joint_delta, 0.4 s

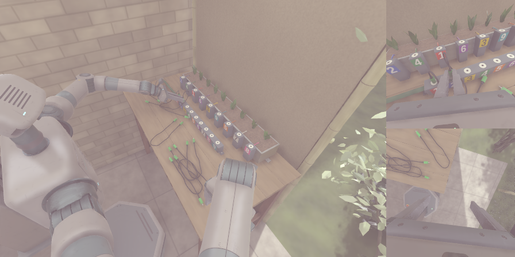R joints -4 115 15 124 -63 84 -143, 404 -446 260, 0 0 -100, 0 -100 0, 128. L joints 64 61 -76 102 -138 33 40, 767 332 72, 80 -28 -54, -34 -94 -1, 12. Torso joints 635. Base. Camera 213 -559 885, 40 56 -73, 80 -60 -1

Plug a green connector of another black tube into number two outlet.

R491505504495503497498500 L457455538520388648649488 T499 B500500500
